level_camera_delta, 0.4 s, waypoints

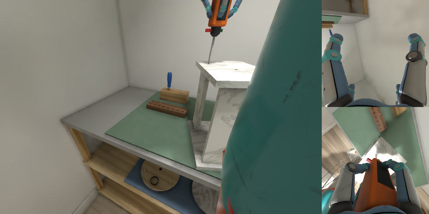R 168 -61 441, -1 100 2, 99 2 -16, 36, tips 0 -23 122, 27 0 122, 0 26 122, -23 0 122. L -468 169 -191, -22 2 97, -73 66 -18, 126, tips 0 86 115, 86 0 115, 0 -86 115, -86 0 115. Base. Head -55 30. Camera 401, 0 50 87, 100 0 0

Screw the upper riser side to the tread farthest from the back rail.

R500497503499503500485t500537471i451500455m500452454r546500454 L500500503500500500500t500500500i500500500m500500500r500500501 B500500500
